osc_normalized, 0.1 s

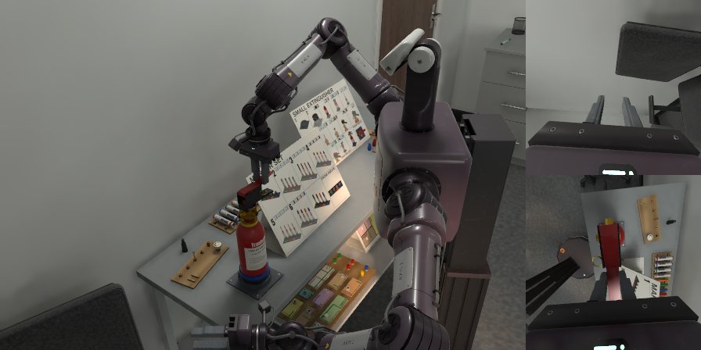R 453 -65 348, 1 2 -100, 86 -51 0, 21. L 532 403 227, 100 10 1, 1 2 -100, 32. Base. Camera 235 1041 1084, 16 -83 -54, -99 -14 -7

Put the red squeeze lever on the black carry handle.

[0.003, 0.001, -0.016, 0.000, 0.000, 0.000, 1.00, 0.000, 0.000, 0.000, 0.000, 0.000, 0.000, 0.41, 0.000, 0.000, 0.000]
